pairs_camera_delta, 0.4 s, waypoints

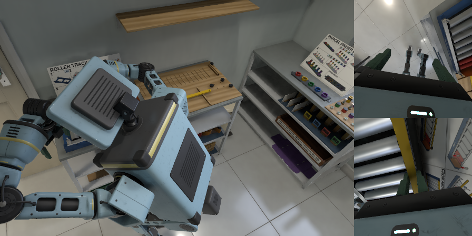R -481 -108 1407, -7 65 75, -44 -70 57, 19. L -484 106 946, -7 66 75, 31 -70 64, 110. Base. Camera 1880, 7 -66 -75

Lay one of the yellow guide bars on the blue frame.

R: grip=+15 | L: position x=+0 y=+0 z=+0
